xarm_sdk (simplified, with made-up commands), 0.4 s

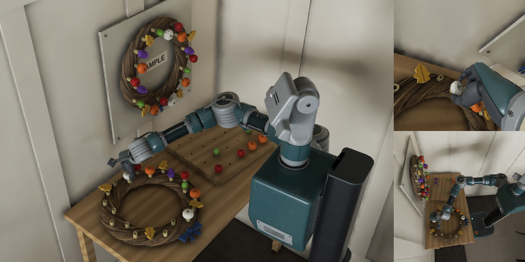R 682 -35 75, 3 -1 -100, 90 -43 3, 23, tips 15 20 124, 15 72 125, 6 44 66, -10 42 58, -22 40 53. Base. Camera -247 903 1317, 43 -65 -62, -83 -56 0
arm.set_servo_cartesian([681.9, -35.0, 75.1, 178.3, -0.2, 64.7])
arm.set_gripper_position(207)
arm.move_thumb(14.8, 19.8, 123.9)
arm.move_index(15.3, 71.9, 125.3)
arm.move_middle(6.1, 44.4, 65.8)
arm.move_ring(-10.3, 42.1, 58.1)
arm.move_little(-21.5, 40.5, 52.9)
base.move(0.0, 0.0, 0.0)

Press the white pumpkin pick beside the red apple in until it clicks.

arm.set_servo_cartesian([679.6, -34.5, 82.7, 178.3, -0.2, 64.7])
arm.set_gripper_position(286)
arm.move_thumb(14.8, 14.6, 123.9)
arm.move_index(15.4, 79.3, 125.3)
arm.move_middle(6.1, 43.4, 70.8)
arm.move_ring(-10.3, 40.1, 61.1)
arm.move_little(-21.5, 40.5, 53.9)
base.move(0.0, -0.2, 0.0)
